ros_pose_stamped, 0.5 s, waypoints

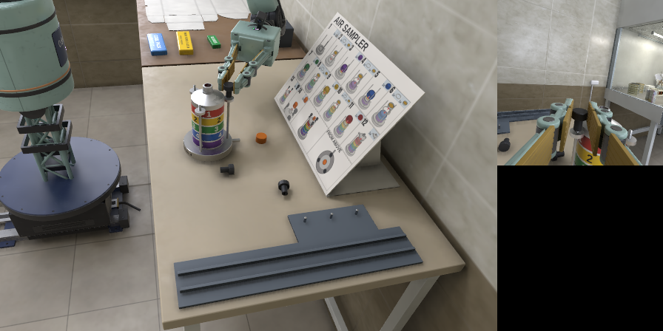R 606 -575 178, -50 -86 -5, -87 50 0, 24. Base. Camera 430 -1360 632, 22 72 -66, 97 -23 7
pose: {position: {x: 0.6063, y: -0.5748, z: 0.1782}, orientation: {x: 0.363, y: -0.628, z: 0.343, w: 0.597}}
gripper: {position: 0.0239}
base: {forward: 0.0000, left: 0.0000, turn_left: 0.000}

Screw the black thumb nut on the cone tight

pose: {position: {x: 0.6065, y: -0.5746, z: 0.1781}, orientation: {x: 0.363, y: -0.629, z: 0.343, w: 0.596}}
gripper: {position: 0.0382}
base: {forward: -0.0001, left: -0.0001, turn_left: 0.000}
